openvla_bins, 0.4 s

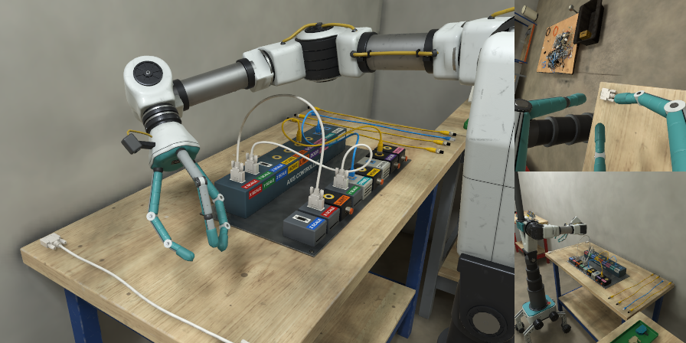R -74 111 692, 37 88 -29, -34 42 84, 46, tips 0 -30 199, 25 15 199, -26 14 199. Base. Camera 532, 0 -91 -41

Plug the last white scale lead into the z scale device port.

134 183 135 109 86 91 68 128 128 128 128 128 128 128 128 128 128 128 128
